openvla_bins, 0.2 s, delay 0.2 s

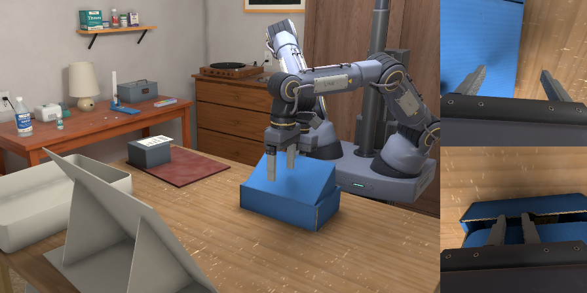R 221 75 1239, -7 97 23, 80 19 -57, 26. L 162 63 1094, 1 94 33, -60 27 -75, 92. Base. Camera 570, -1 -94 -33

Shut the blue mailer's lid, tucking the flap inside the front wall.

128 128 128 128 128 128 60 131 134 134 128 128 128 212 128 128 128
